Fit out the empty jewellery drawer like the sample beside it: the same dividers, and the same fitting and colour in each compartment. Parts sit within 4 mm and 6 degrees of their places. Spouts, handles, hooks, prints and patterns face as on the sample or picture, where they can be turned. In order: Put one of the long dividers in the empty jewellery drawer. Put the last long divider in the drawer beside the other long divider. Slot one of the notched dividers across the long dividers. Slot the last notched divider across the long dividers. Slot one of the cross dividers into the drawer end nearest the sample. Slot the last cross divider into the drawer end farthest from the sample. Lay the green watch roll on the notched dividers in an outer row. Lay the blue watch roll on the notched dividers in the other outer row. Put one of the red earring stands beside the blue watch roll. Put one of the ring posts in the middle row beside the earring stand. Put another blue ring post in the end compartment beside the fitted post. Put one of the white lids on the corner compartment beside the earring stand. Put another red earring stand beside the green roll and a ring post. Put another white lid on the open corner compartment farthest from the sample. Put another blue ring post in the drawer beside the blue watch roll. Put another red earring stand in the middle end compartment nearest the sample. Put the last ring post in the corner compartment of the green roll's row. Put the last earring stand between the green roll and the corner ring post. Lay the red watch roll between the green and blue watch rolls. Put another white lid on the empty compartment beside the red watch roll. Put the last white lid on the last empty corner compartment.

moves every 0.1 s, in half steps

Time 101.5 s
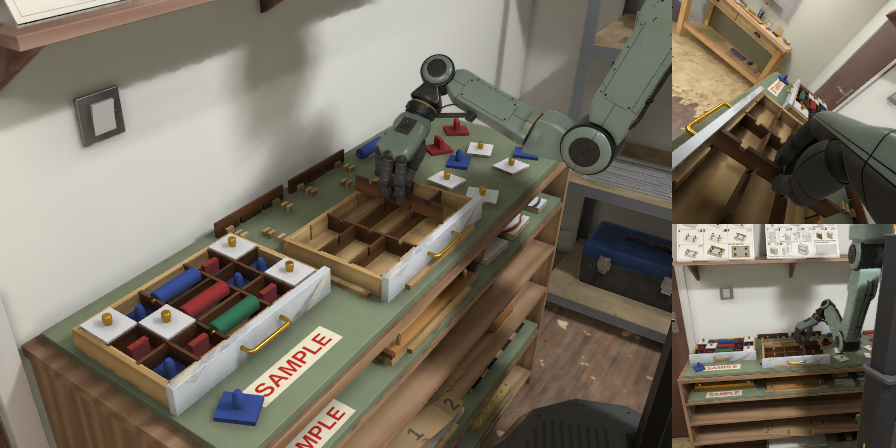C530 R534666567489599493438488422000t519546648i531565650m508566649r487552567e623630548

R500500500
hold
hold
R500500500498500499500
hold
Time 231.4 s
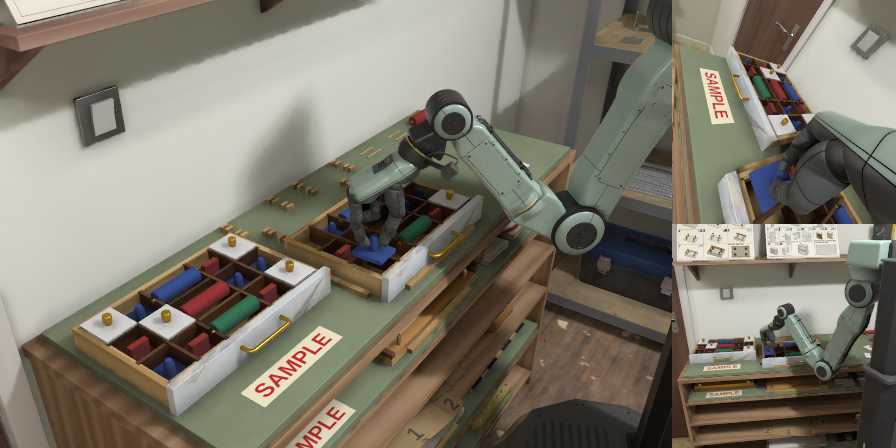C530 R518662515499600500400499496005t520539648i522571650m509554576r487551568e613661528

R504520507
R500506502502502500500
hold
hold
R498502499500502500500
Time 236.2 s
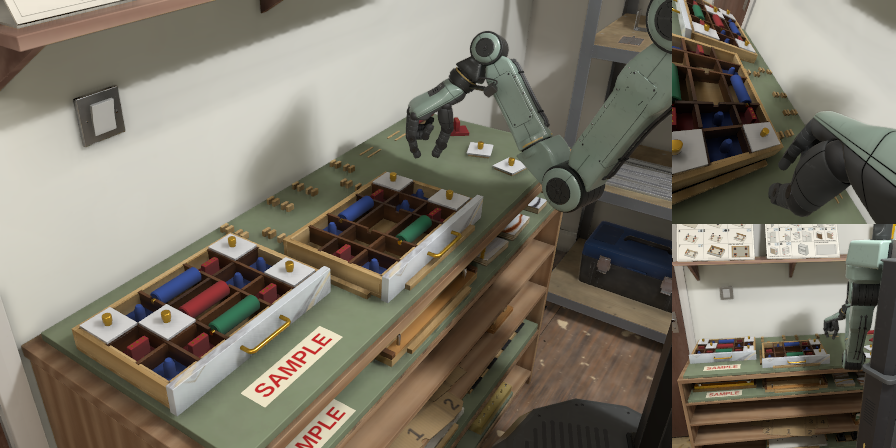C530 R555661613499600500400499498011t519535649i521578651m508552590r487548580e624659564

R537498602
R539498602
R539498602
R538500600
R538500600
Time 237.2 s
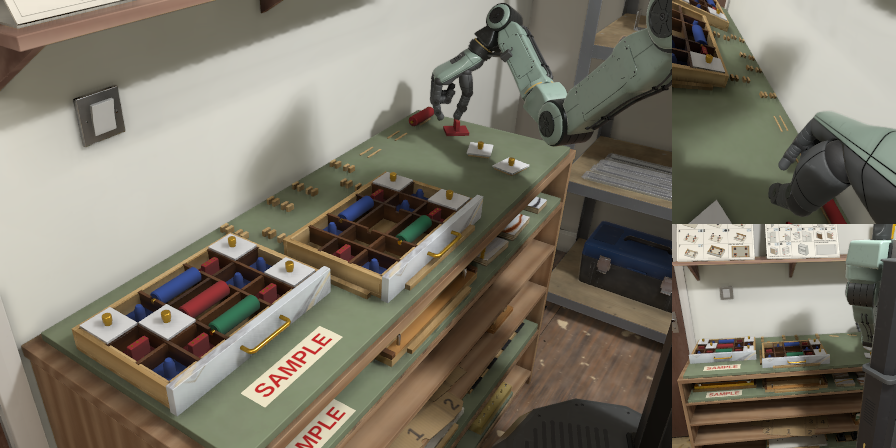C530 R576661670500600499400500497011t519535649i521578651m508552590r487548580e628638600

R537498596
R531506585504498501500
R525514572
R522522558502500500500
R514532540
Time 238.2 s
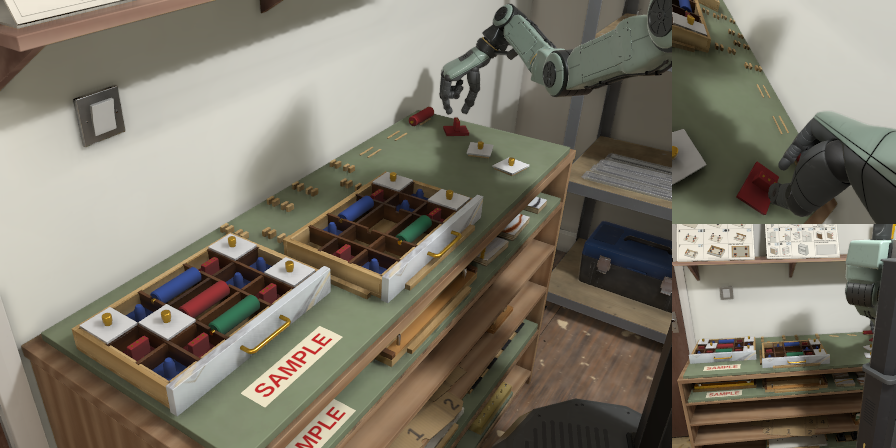C530 R585668695500600500400500496011t519535649i521578651m508552590r487548580e631618617

R500502498
R499504496
R499508494
R499510494
R499512494
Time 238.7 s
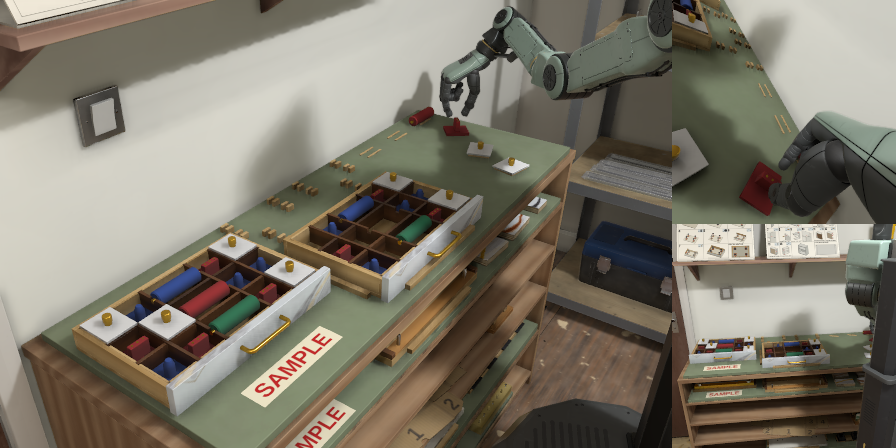C530 R585670694500600500400500496011t519535649i521578651m508552590r487548580e631620616

R499520496
R500526500t500502500i500496500
R500524500t500505500i501494500
R500518500i501493500
Rt500504500i501493500
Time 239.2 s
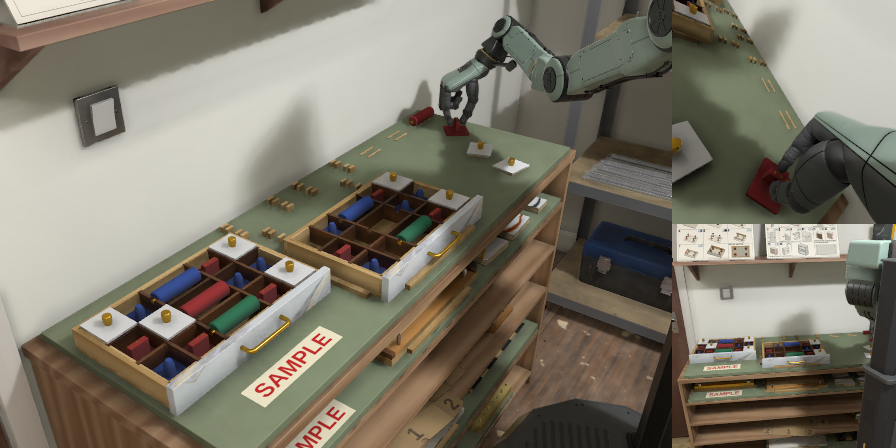C530 R585676693500600500400500496005t520539649i521572651m508552590r487548580e631621615

Rt500504500i501494500
Rt500504500i501493500
Rt500502500i500496499
Rt501505498i501493497m500500498r500500498
Rt501509496i502490495m500499496r500500496
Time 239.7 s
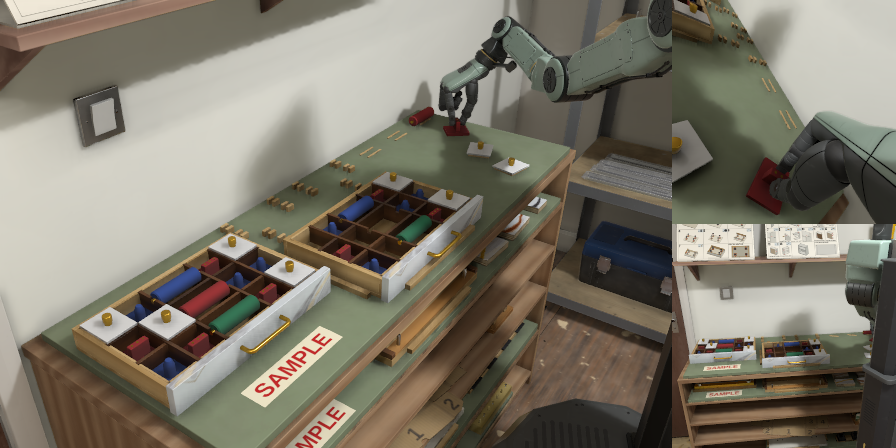C530 R585676693500600500400500496001t519539649i522567651m508552589r487548579e631621615

R500494500t501511497
R500472498t501509498i501492497m500500496r500500496
R498452492500502500500t501507498m500500496r500500497
R492442477500504500500m500500496r500500497
R487438464500506500500m500500496r500501497
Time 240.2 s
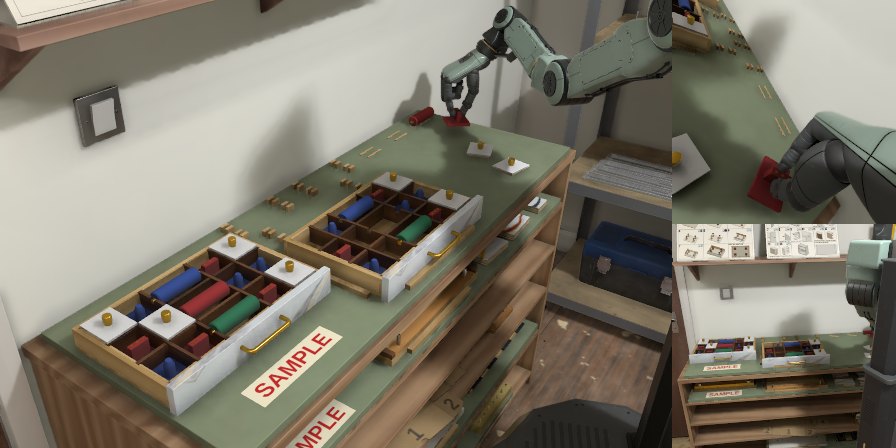C530 R584667691500600500400500498000t519541648i522567650m508552583r487549573e631623613

R482450449500506500500i501492497m500500496r500501497
R476468434500506500500m500500496r500501497
R474480424498508500500r500501497
R469488415498510500500i501493498m500501498
R465496406498510500500
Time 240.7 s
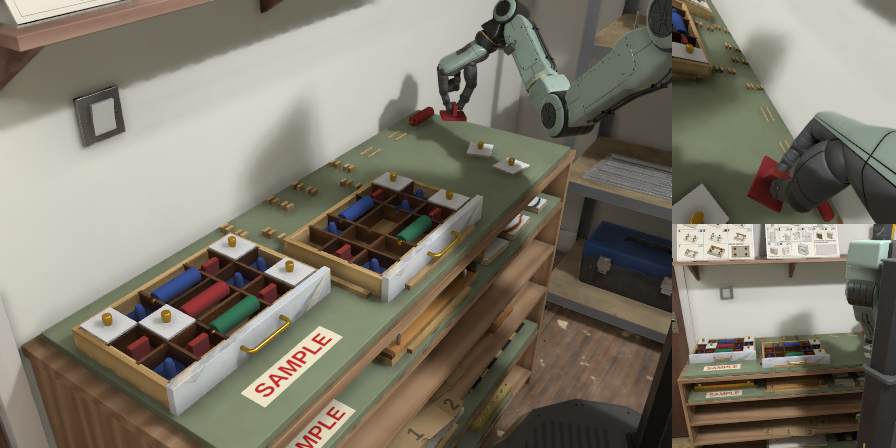C530 R578658673500600501400499506000t519541648i522567650m508552577r487550568e629638600

R464502400498510500500m500502498r500501499
R463502396498512499500
R463502396498512499500
R463502398498512500500
R463502398498514500500
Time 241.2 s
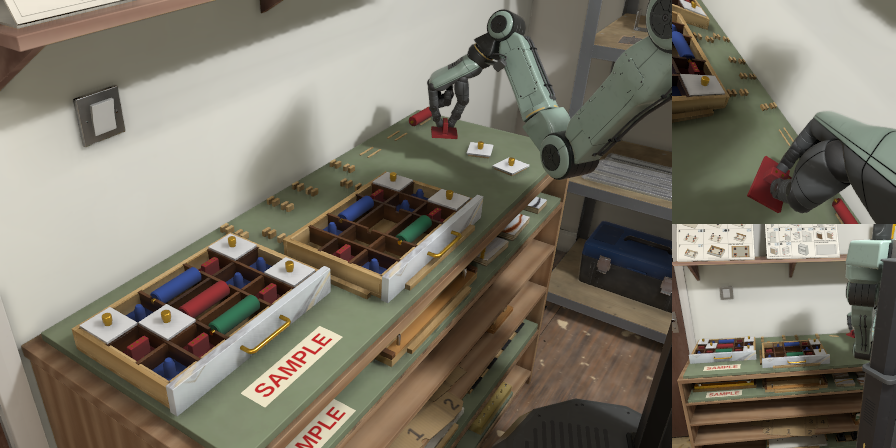C530 R568658645500600501402500517001t519541648i522567650m508554576r487551568e626652580

R463502396498514500500
R465500397498514500500
R465500397498514500500
R463500398498512500500
R464502400498512500500
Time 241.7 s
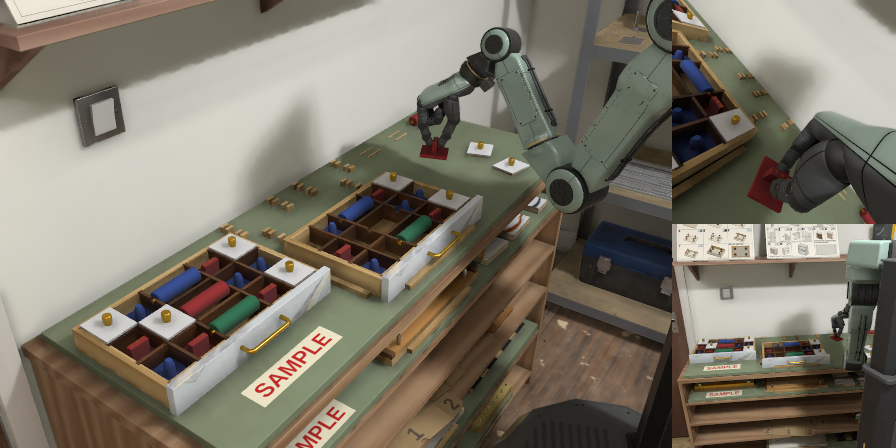C530 R559658619500600501405499530001t519541648i522567650m508554576r487551568e625660561

R464502400498514500500
R465500397498514500500
R465500397499514502500
R464500400500514502500
R464500402500512500500
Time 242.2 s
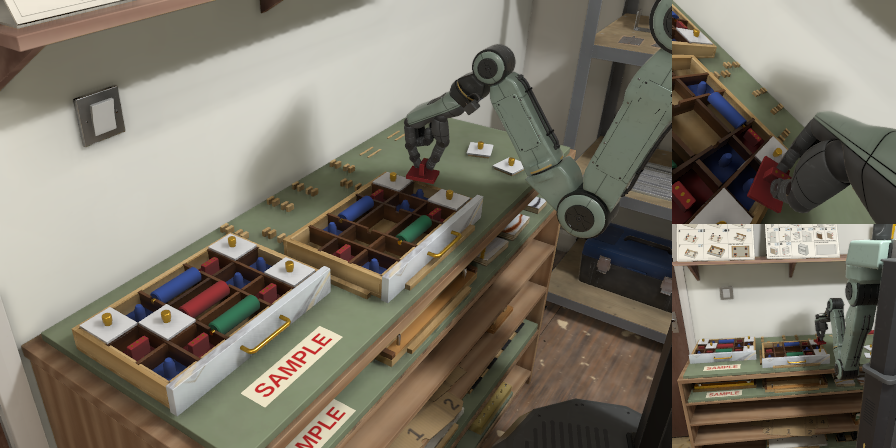C530 R548658587499600501410499544001t519541648i522567650m508554576r487551568e627664545

R467500403498512500500
R467500403498512500500
R466500401498512500500
R467500403498510500500
R465500404500510500500
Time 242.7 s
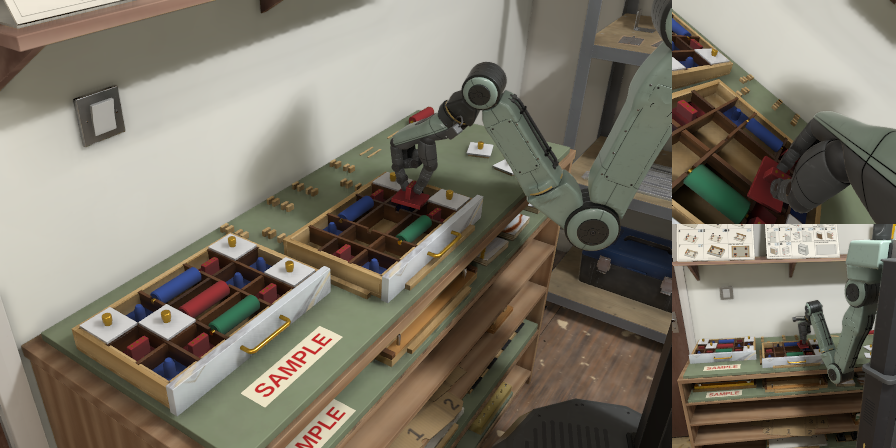C530 R539659560499600501416499554001t519541648i522567650m508554576r487551568e625665535

R464500402500510500500
R464500400498510500500
R467504403498508500500
R468508411498506500500
R478516435498506500500
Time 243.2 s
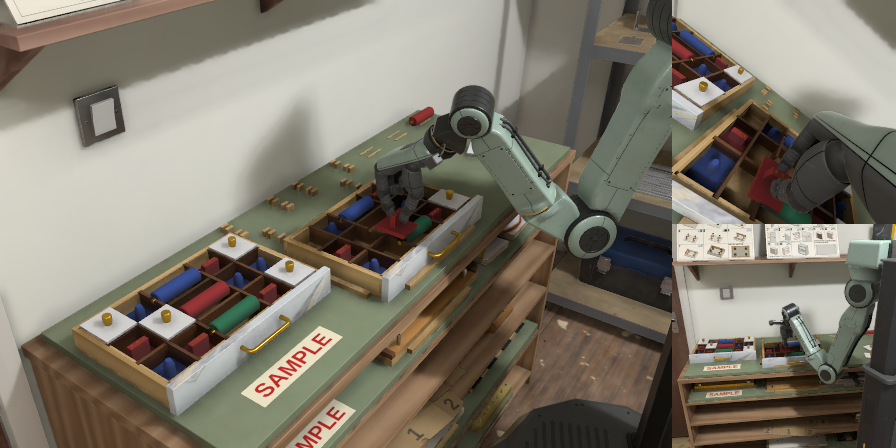C530 R530660533499600501421498562001t519541648i522567650m508554576r487551568e617663526

R488526466
R495522489
R500510498t502507499
R500502500500500500500
hold
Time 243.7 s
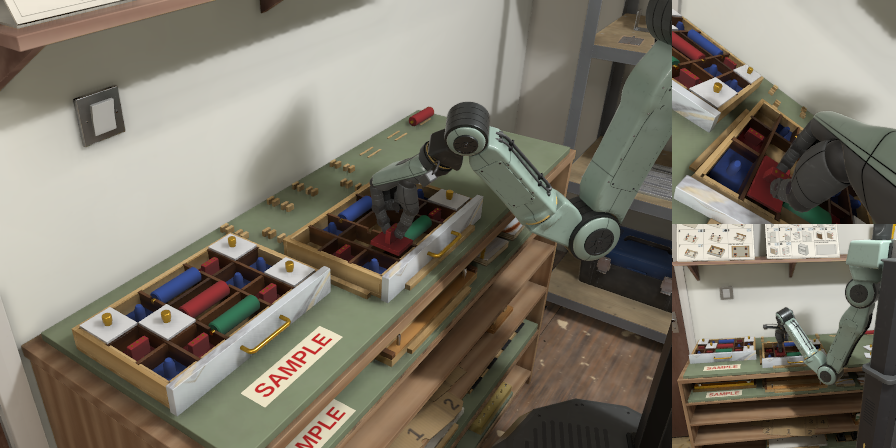C530 R528664529499600501422499563001t520541648i522567650m508554576r487551568e618663525

hold
R502500501
R505502503498502500500
R502504501
R500506500
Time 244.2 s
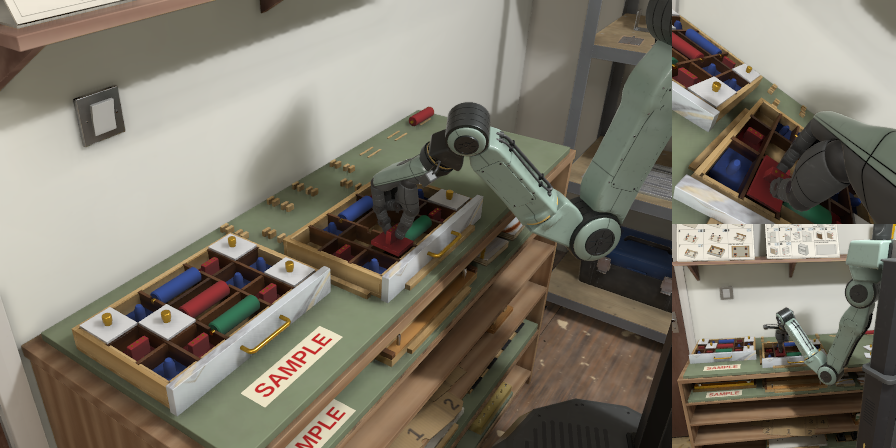C530 R528664529499600500423499564001t520541649i522568650m508554576r487551568e619663525

R500508500
R500510500
R500516500
R502522500
R502524500
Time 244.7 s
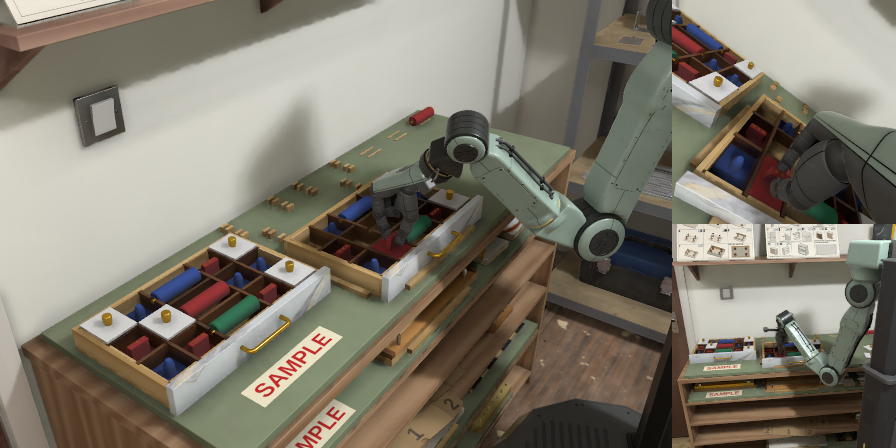C530 R528668529499600500423499564001t520541649i522568650m508554576r487551568e622664526

R500526500
R500524500
R500518500
R500512500
R500508500t501506498i501493498
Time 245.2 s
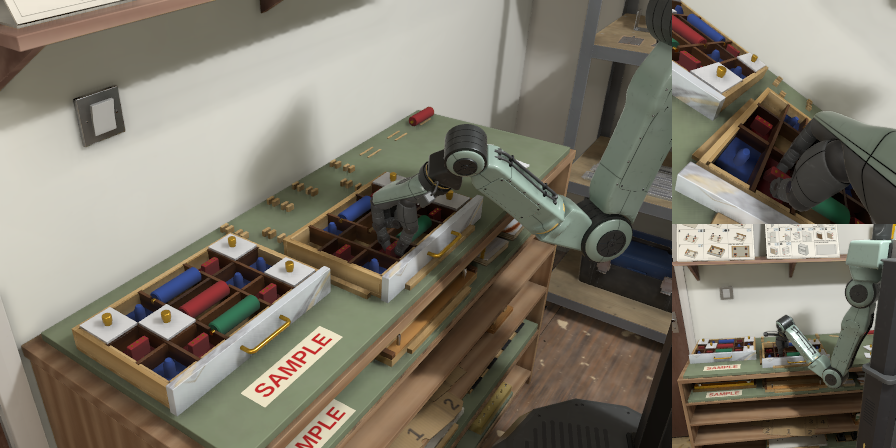C530 R528674529499600500423499564001t520541649i522568650m508554576r487551568e625665527

Rt501503499i501497499
Rt500499500i500500499
Ri500501500
Rt500499500
Rt500499500i500501500
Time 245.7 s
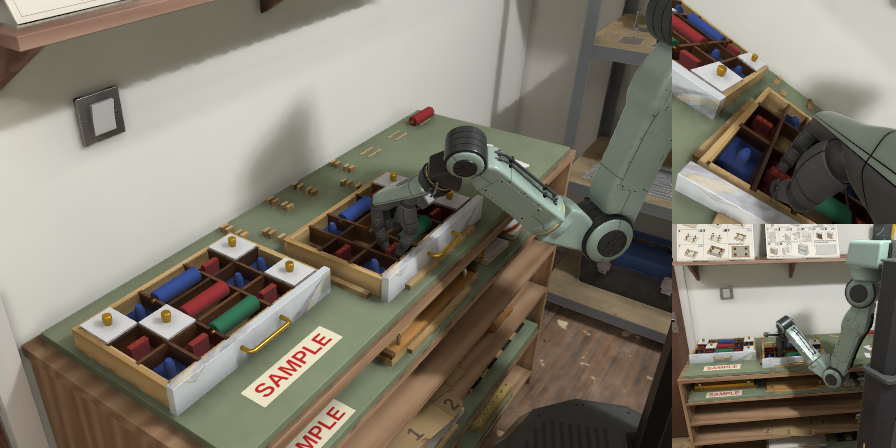C530 R528674529499600500423499564003t520540649i522570651m508554576r487551568e625665527

Rt500498500i499502500
Rt500496500i499504500
Rt500498500
R500498500i500503500m500500502r500498505
R500490500t500501500
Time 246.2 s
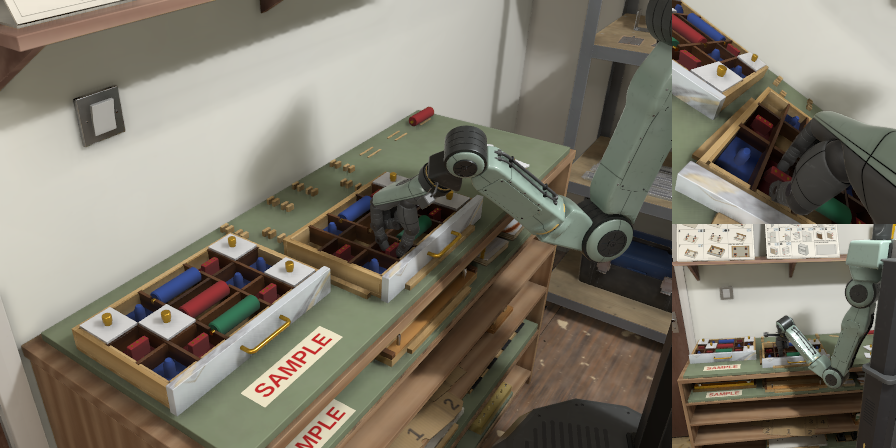C530 R528674529499600500423499564008t520537649i521573651m508554576r487551569e625665527

R500478500m500500502r500499505
R500464500m500497506r500499505
R500452500m500499505r500499505
R500450500m500499508r500499505
R500456500m500500506
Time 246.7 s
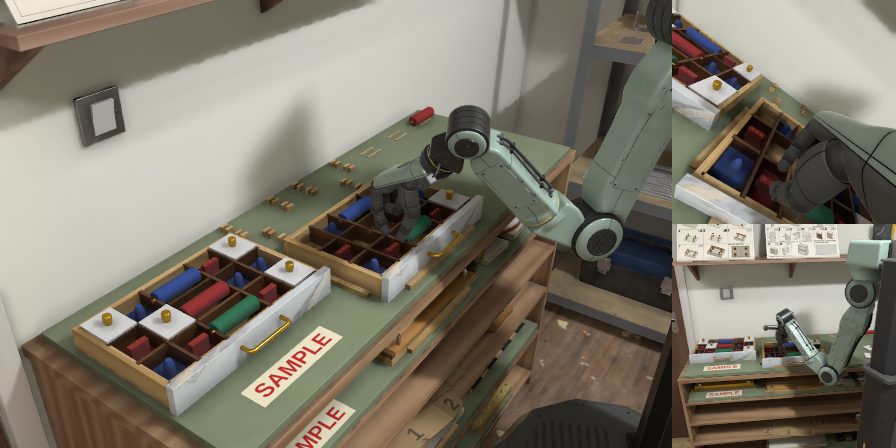C530 R528664529499600500423499564007t520538648i521574651m508552583r487548577e619663525

R500470500m500500506r500500502
hold
R500498500
hold
hold
Rt500497501i500504501m499500503
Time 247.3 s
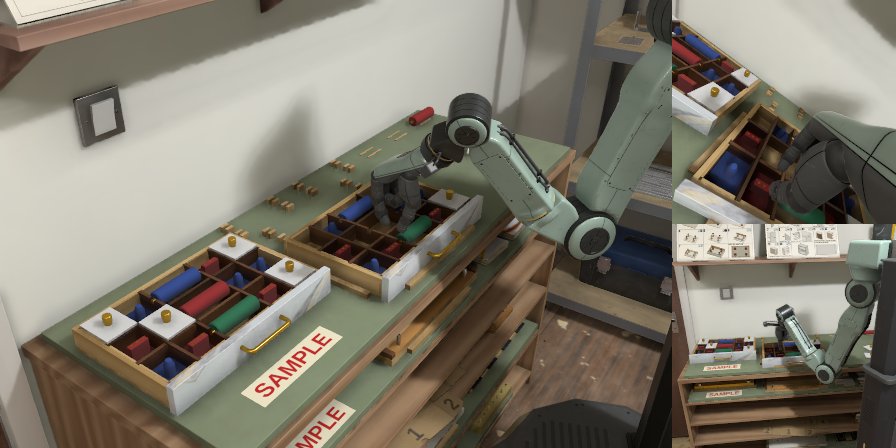C530 R528660529499600500423499564007t520538649i521574651m508552589r487548579e616662525

Rt499485503i500519503m499499516
Rt499467502i502531502m498518542
Rt501460499i505536499m498555554
Rt501465496i507532495m501569539
Ri508520496m502547515
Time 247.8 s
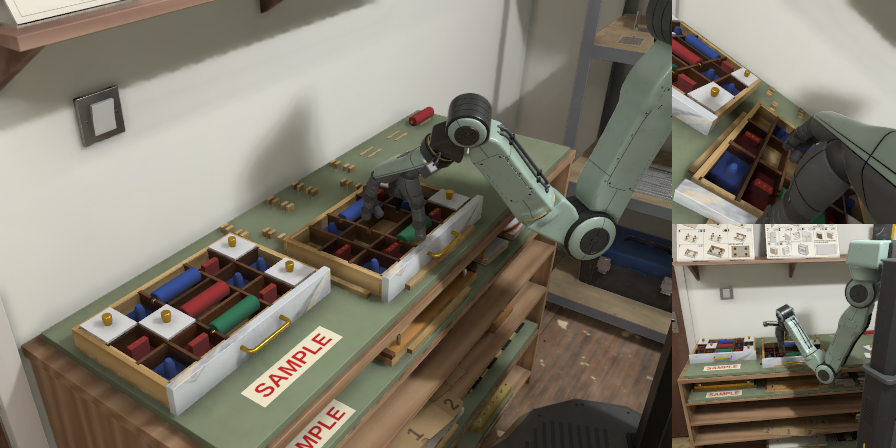C530 R528660529499600500423499564104t520492649i527620650m507611650r487548579e616662525

Rm502525502
Rm501510500
hold
hold
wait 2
R504500524t500507501i500495501m500498500
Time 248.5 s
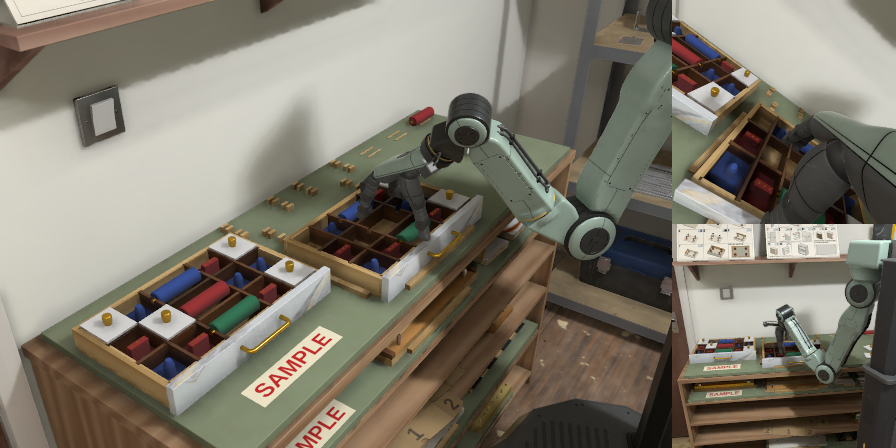C530 R528660529499600500423499564115t520488647i531626649m508626650r487548579e616662525

R509500547t500510501i500492501m500494500
R513500573t500512501i500490500m500491500
R518500592502500501500t500511500i500490500m500490500
R520498600502498501500t500511500i500490500m500490500
R520500600502498501500t499511500i500490500m500489500
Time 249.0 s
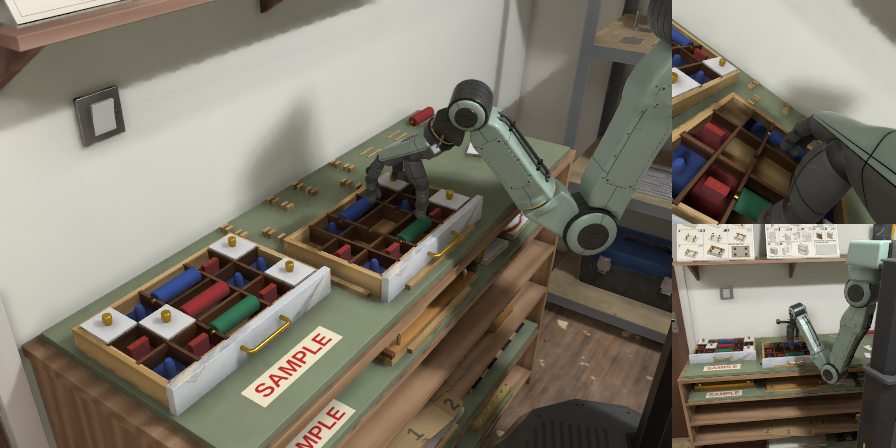C530 R532660547499600501423498563092t520503649i531612650m508615650r487548579e620664532

R518500603t500511500i500490500m500489500
R520500602502500501500t500511500i500490500m500489500
R520500602t500510500i500489500m500489500
R520500602502500501500t500510500i500489500m500489500
R520498600t500508500i500489500m500489500
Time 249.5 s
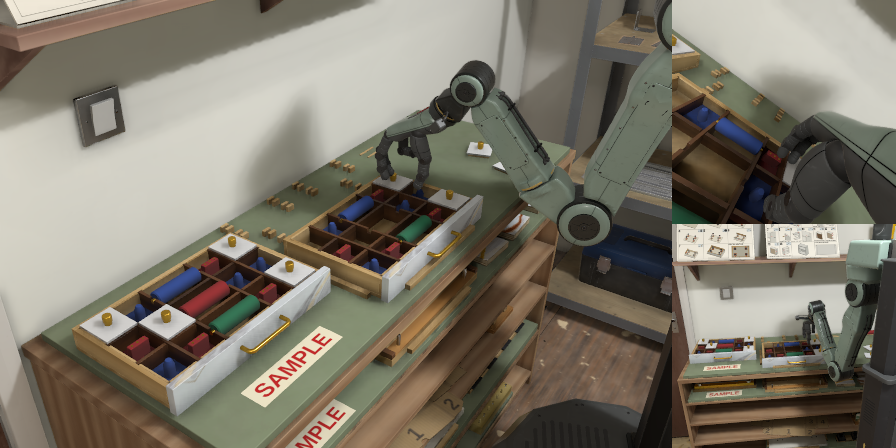C530 R538660578497600502422497562055t519521649i531593650m508596650r487548579e623664540

R520498602504500501500t500501500i500495500m500495500
R518500603505498503500t500502500i500497500m500495500
R520500602t500500499i500499500m500499500
R520500602503500503500t500505499i499496499m500497499r500500498
R520500600t500501500i500499500m500498500r500500501
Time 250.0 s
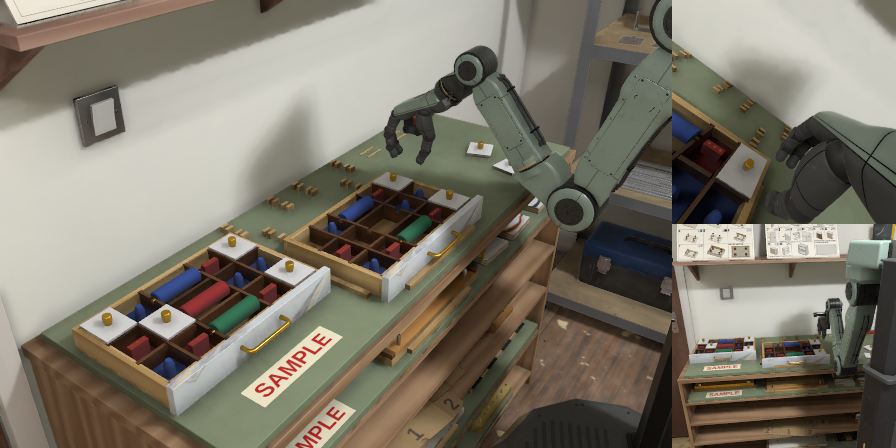C530 R543660607495600503421494561043t520525648i531586650m508588650r487548579e622662551

R520500600502498501500t500501500i500499500m500499500r500500501
R518498603t500504500i500498500m500497500r500501498
R520498602502500501500t500499500i500501500m500500501r500501500
R520500602505500503500t500499500r500500501
R520500602m500501500
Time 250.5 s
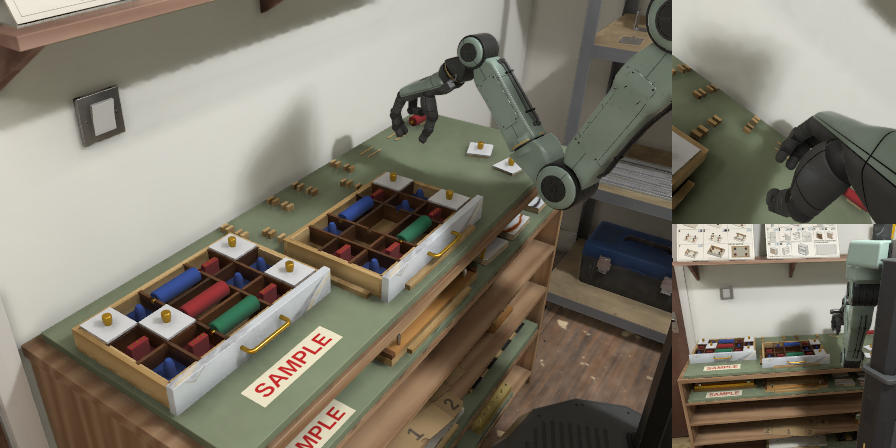C530 R548660635494600504420492560040t520527648i531586650m508586650r487549579e621658565

R520498600502498501500
R520498600503498503500
R520500602
R520500602502500501500
R518498601502498501500
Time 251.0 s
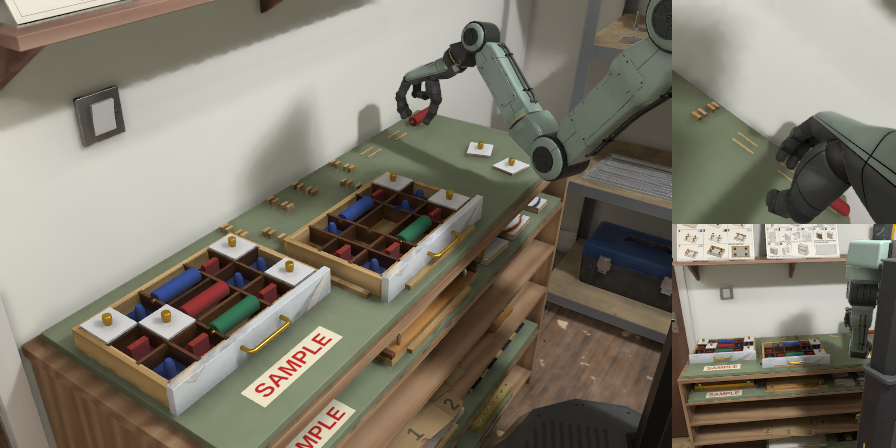C530 R554660664492600505420490559041t519526648i531586650m508586650r487549580e620650582

R518498601505500503500
R520500600505500503500
R520500600
R518500601502500501500
R517502595
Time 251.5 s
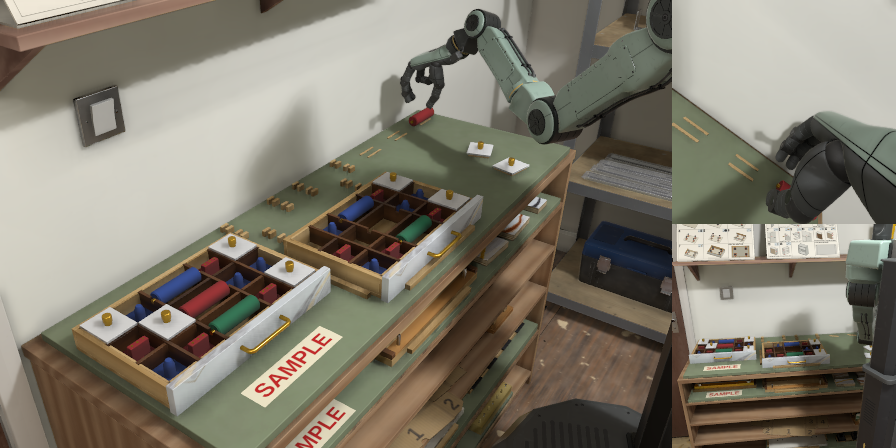C530 R559660693490599506419488558041t519526648i531586650m508586650r487549580e621636600

R515506587502500501500
R513514573
R510524557504500501500
R508532550504500501500
R505536538
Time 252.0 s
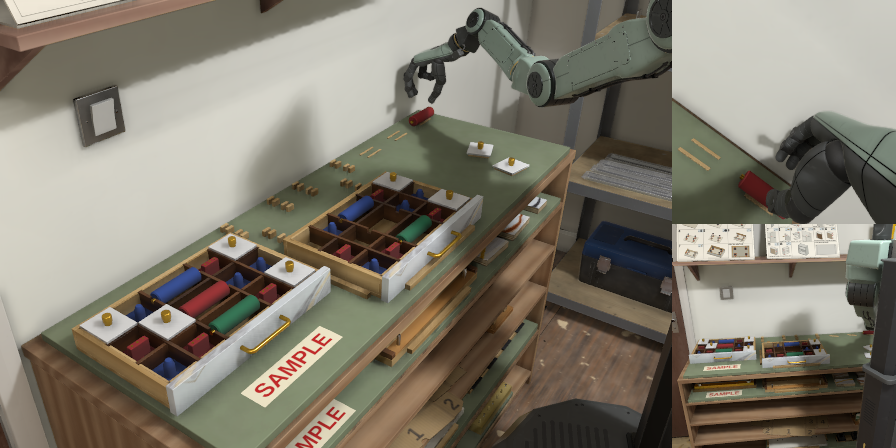C530 R563665712489599507419487557041t519526648i531586650m508587650r487549580e622621613

R501542522502500501500
R498534509
hold
R498502499
hold
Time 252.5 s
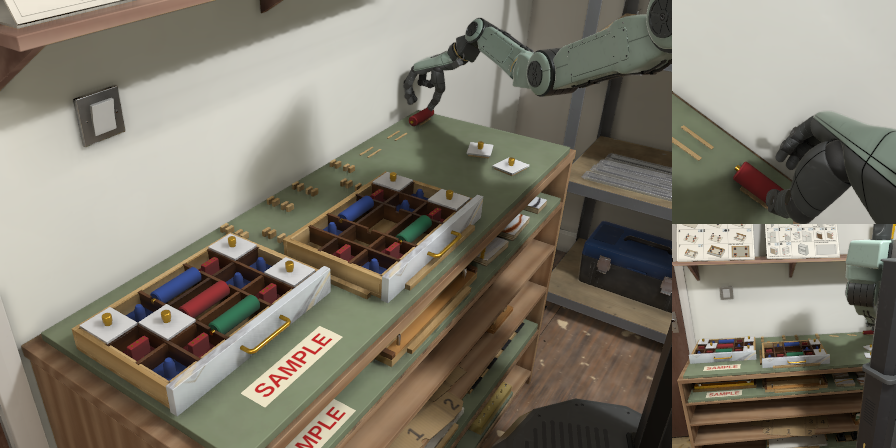C530 R563671716488599508419486557041t519526648i531586650m508587650r487549580e622617615

hold
hold
R499504496
R498508492500502500500
R500510490500504500500
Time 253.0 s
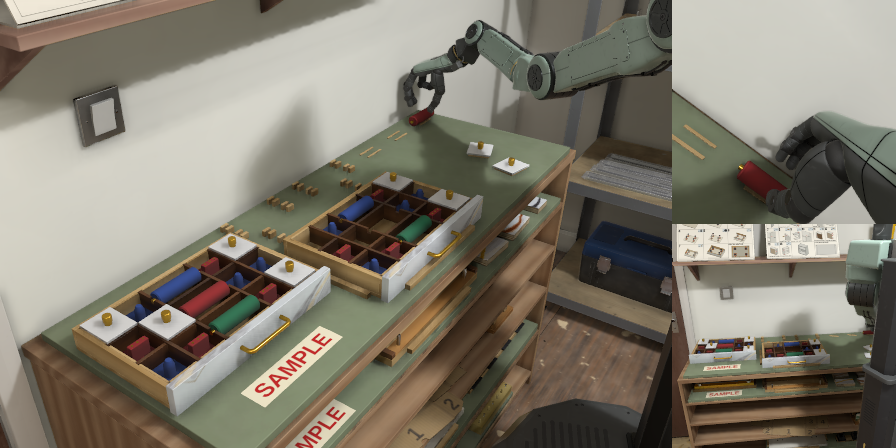C530 R563673714489599508420486558041t519526648i531586650m508587650r487549580e622619614

R500512492
R499518494
R500524498i500499500m500498500
R500524500t500504500i500495500m500495500
R500520500
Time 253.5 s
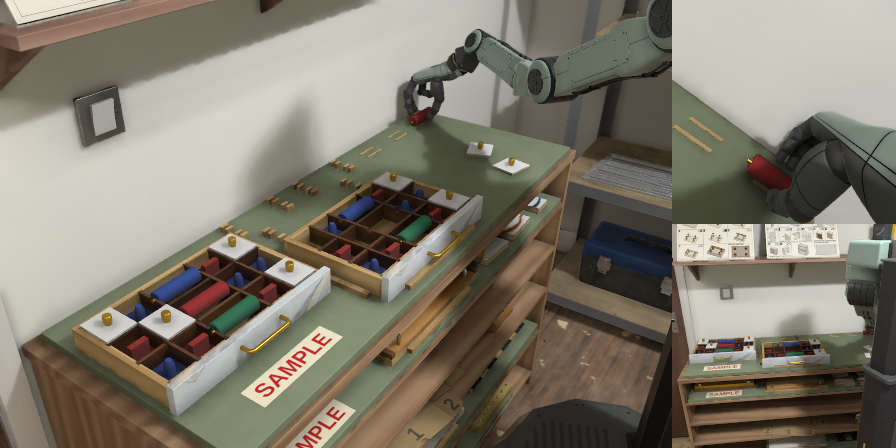C530 R563679714489599508420486558036t520528648i531583650m508583650r487549580e622621613

R500510500i500495500m500495500
R500502500t500503500i500495500m500495500
Ri500495500m500495500
Rt500503500i500495500m500495500
Rt500498500i500495500m500495500
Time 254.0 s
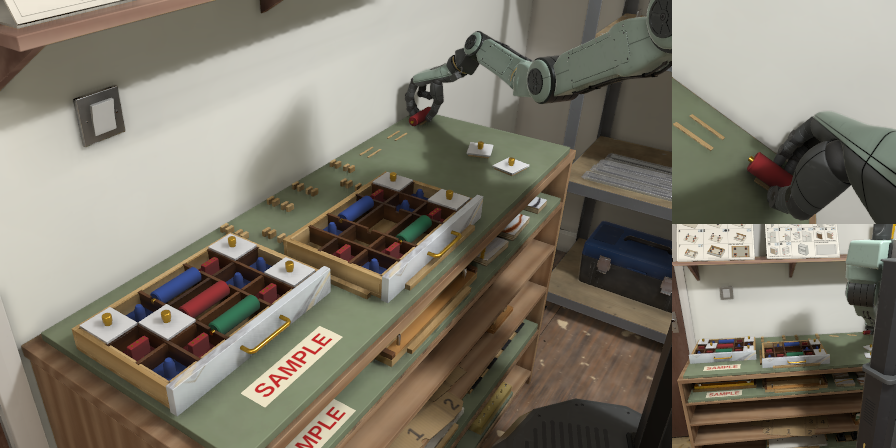C530 R563679714489599509420486558027t520531648i531577650m508577650r487549580e622620613

Rt500501500i500499500m500499500
Rt500506499i499499499m500499499r500500498
Rt501511498i499498499m500498498r500500496
R500498500t501511498i499497499m500497498
R500480500i500495499m500495498r500500496
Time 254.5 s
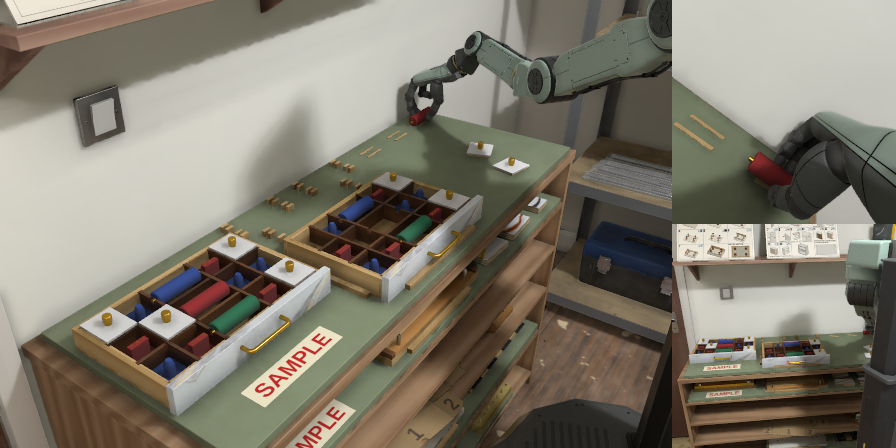C530 R563679714489599508420486558025t520532648i530577650m508577649r487549576e622620613

R499458496r500500497
R497434486r500500497
R492420473500500498500r500501497
R487430456
R486448442498500499500r500501497
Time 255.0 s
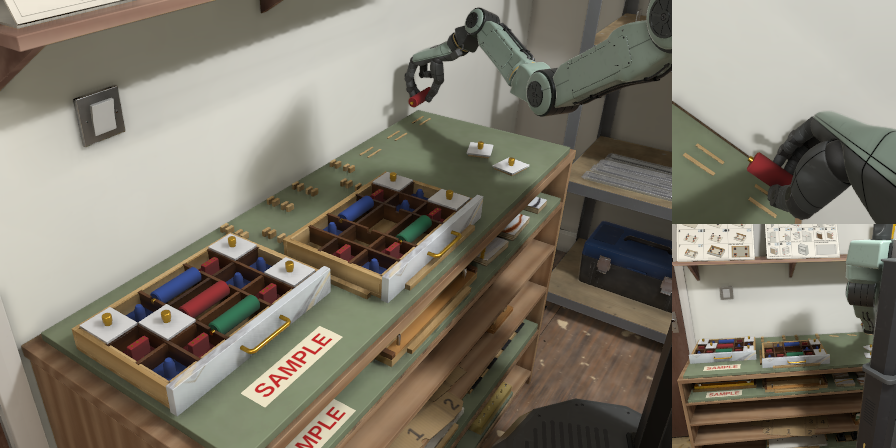C530 R561661706489599509420486559025t520532648i531576650m508576649r487550571e621626609

R483462428
R477476413498500499500r500501497
R476490401497500497500
R475498397
R473500397495500497500r500501499
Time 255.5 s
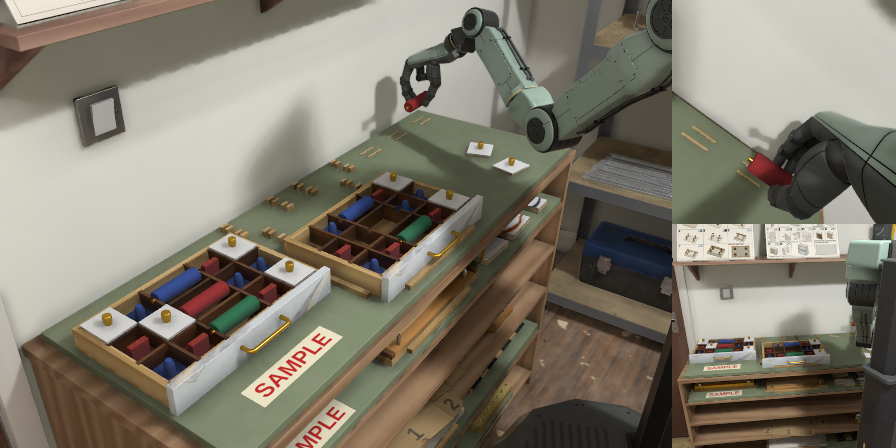C530 R555657681491599508420488559025t520532648i531576650m508576649r487551568e620641594

R473502397
R473502397495498497500
R473502397
R473500397
R475500397497500497500
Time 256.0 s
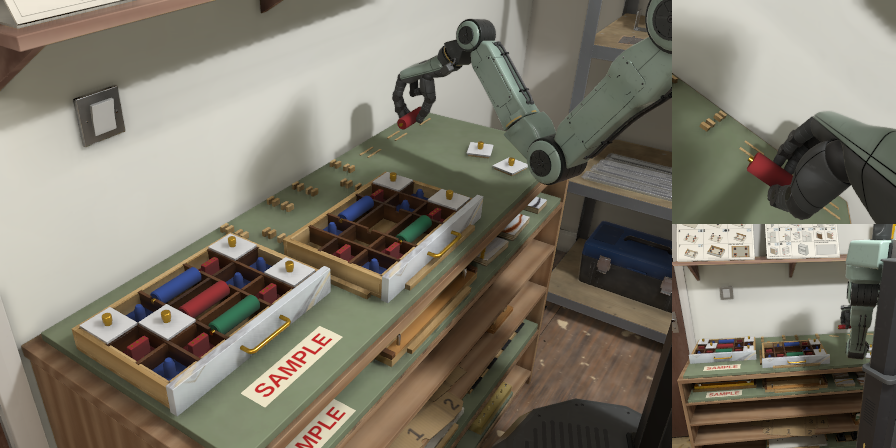C530 R549657653493600506420490559025t520532648i531576650m508576649r487552568e618651578

R475502397
R473502397495500497500
R473502397495498497500
R473500397497498497500
R473500397497500497500
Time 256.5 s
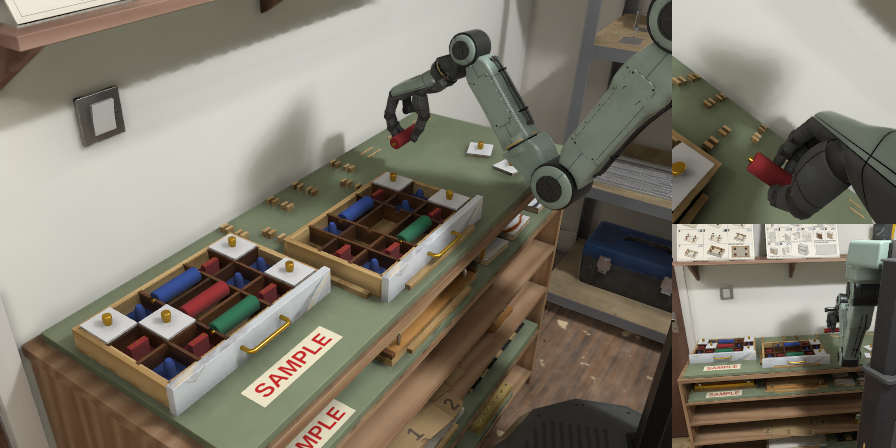C530 R542657624495600504420494559025t520532648i531576650m508576649r487552568e617658563

R474500399
R476500399496500499500
R475500397495498497500
R474500399497498497500
R474502399
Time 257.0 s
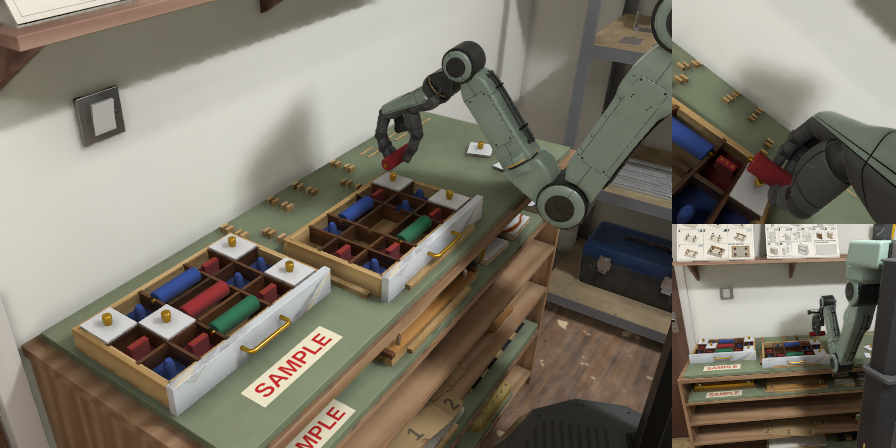C530 R535657596497600503419496559025t520532648i531576650m508576649r487552568e617661550

R475500397498500499500
R476500399497500497500
R476502401
R474504399
R475512405498500499500
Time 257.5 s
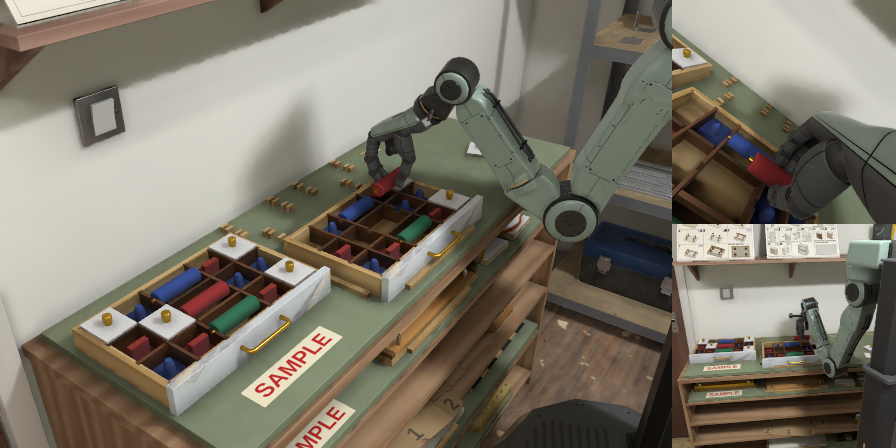C530 R528658567499600502420498559025t520532648i531576650m508576649r487552568e615662539

R480528418
R486540440498498499500
R493542469
R498532490
R500514500498500500500
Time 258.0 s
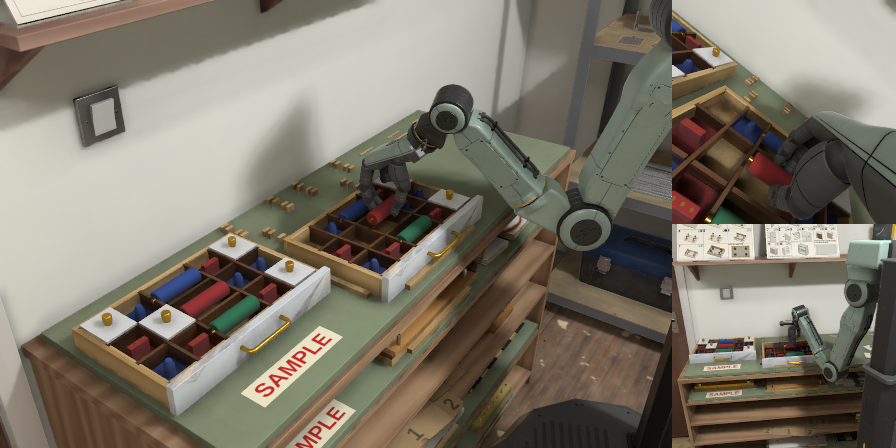C530 R526667556500600501419500559025t520532648i531576650m508576649r487552568e619663534

hold
R500500500
hold
R500500498500500502500
R499500496502504508500
R499500496502504510500
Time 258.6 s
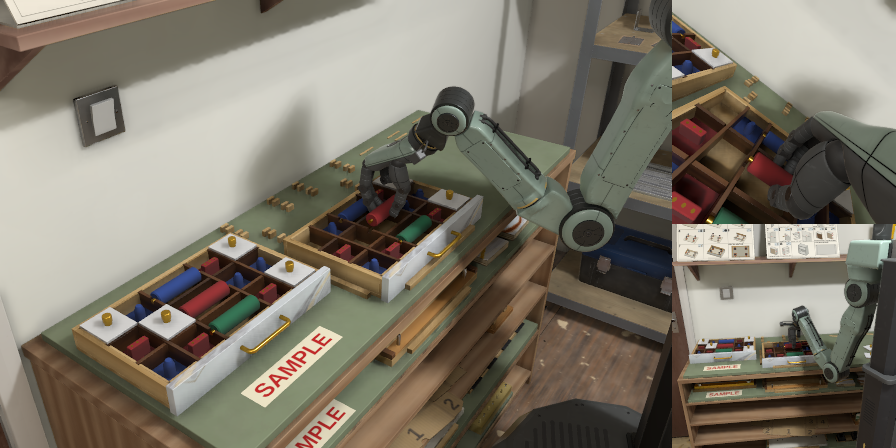C530 R526667556498600501420498560025t520532648i531576650m508576649r487552568e621664534

R501504498
R502508500
R500514502
R499516502
R500516500
